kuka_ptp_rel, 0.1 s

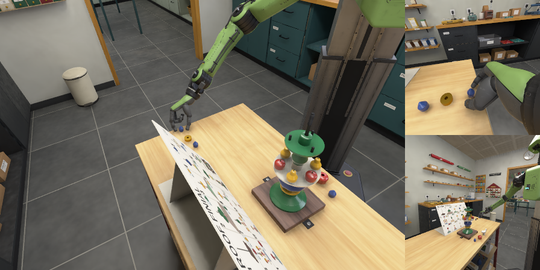R joints -28 57 59 3 125, 328 -647 787, 56 22 -80, 36 -93 0, 21, tips 15 22 125, 15 72 126, 7 43 74, -10 40 66. Torso joints 758. Camera 975 -286 1403, -68 -28 -67, -31 95 -8

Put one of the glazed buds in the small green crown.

GRIP(20.4)
